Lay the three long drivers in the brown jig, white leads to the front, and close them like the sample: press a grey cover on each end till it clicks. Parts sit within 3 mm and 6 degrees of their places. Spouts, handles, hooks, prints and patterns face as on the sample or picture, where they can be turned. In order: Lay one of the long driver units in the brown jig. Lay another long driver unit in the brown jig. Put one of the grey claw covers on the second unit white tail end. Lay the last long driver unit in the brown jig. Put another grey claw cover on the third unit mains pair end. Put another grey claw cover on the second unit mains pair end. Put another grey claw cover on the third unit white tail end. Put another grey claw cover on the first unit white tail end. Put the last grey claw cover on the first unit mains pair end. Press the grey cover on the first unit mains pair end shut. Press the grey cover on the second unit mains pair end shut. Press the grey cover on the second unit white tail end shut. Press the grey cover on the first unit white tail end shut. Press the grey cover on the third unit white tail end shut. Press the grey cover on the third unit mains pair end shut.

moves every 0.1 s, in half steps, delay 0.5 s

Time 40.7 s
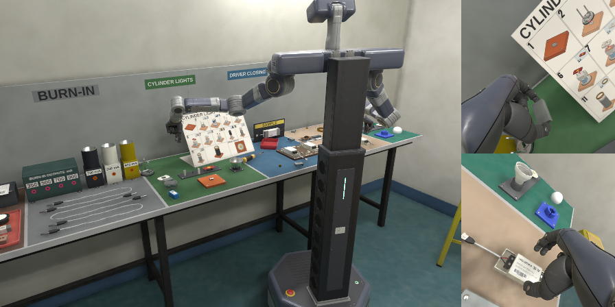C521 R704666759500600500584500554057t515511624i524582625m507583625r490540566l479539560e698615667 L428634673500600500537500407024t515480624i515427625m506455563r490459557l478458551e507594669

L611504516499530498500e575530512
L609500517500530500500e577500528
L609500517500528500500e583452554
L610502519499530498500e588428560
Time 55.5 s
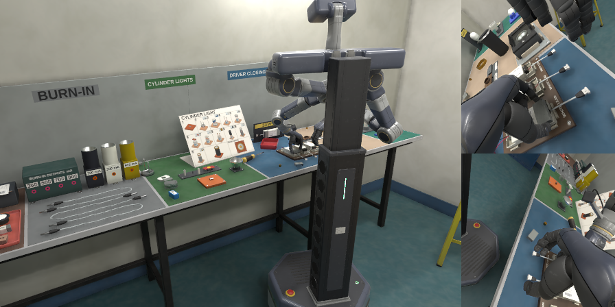C521 R620652682500600499406500465056t515511624i524583625m506583626r490540566l479539560e691627642 L588671702502600498413501451024t515480624i515427625m506455562r490457556l478458551e614579658

Rt500494501i498507501m499489496
Rt500486501i495515501m499470479
Rt500481499i494517499m499464462 Lt501484497
Rt500483498i493516497m500473458
Ri496509497m500491472
Rm501497488
Rm501499494
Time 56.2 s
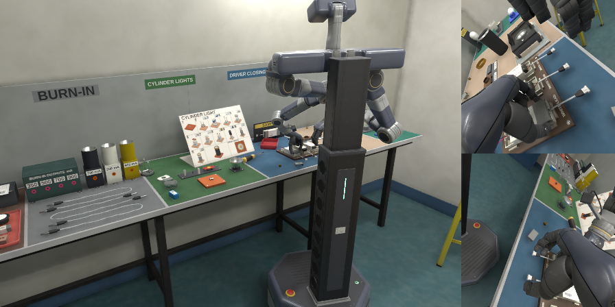C521 R620652682500600499406500465059t515508625i523587626m506577623r490540566l479539560e691627642 L588671702502600498413501451024t516480624i515427625m506455562r490457556l478458551e614579658

Rm501499496
hold
Lt500492499i501509498
Lt500501500i500501500
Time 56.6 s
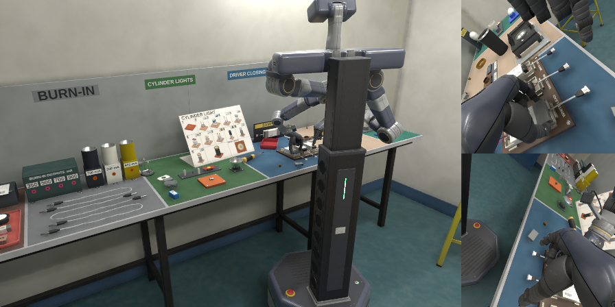C521 R620652682500600499406500465071t515489623i515605624m505544579r490540566l479539560e691627642 L588671702502600498413501451024t515480624i515427625m506455562r490457556l478458551e614579658

Lt500501500i500498500
Lt500502500i500497500
Lt500503500i500496500
L497500499t500505500i500495500m500501503r500501502l500501501
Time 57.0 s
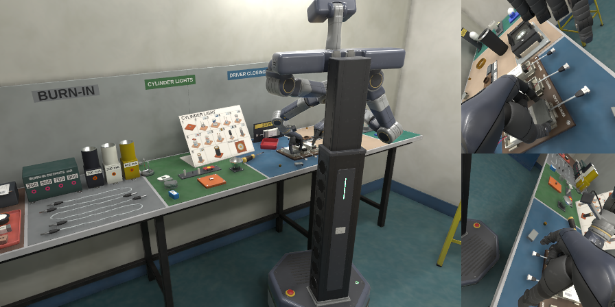C521 R620652682500600499406500465071t515488623i515606623m506543575r490540566l479539560e691627642 L588671702502600498413501451026t515482625i515426625m506455562r490457556l478458551e614579658

Lt500503500i500497500m500501507r500500504l501502505
Lm500502507r500501503l501501504
Lm500501507r500502506l501502504
Lm500500505l501501504
R489500494 Lm500499504r500500504
R471502488501504502500 Lr500500502l500499503
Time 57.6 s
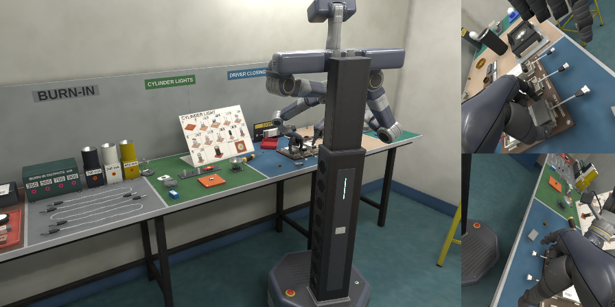C521 R620652682500600499406500465071t515488623i515606623m506543575r490540566l479539560e691627642 L588671702502600498413501451033t515486625i515421625m506456565r490458558l478459552e614579658

R448502479501508502500 L499490498r500500502l500500502
R422504470502512499500 L498472496e504482500
R406506464502514499500 L497454497e507468501
R401508461500514500500 L493438499500502500500r500500501e509462501
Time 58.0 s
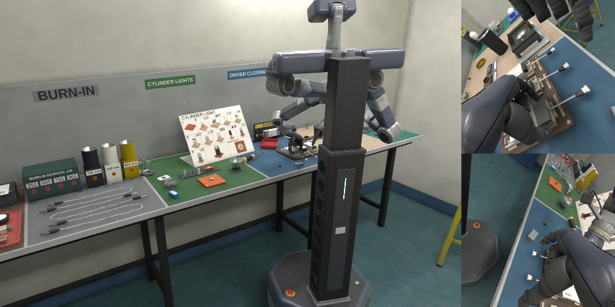C521 R619652682500600499406500465071t515488623i515606623m506543575r490540566l479539560e691627642 L588671702502600498413501451032t515486625i515421625m506457573r490459563l479461557e614579658

R410526466500512500500t500512501i499485502 L475436502500504500500t500503500i500496500e498472512
R425550471500510500500t500516501i499482502 L440446508500510500500e475492539
R450562480501508502500t500515501i500484501 L414464512500514500500e455516558
R477556492t500512500i500489500 L402482515500514500500e441528566
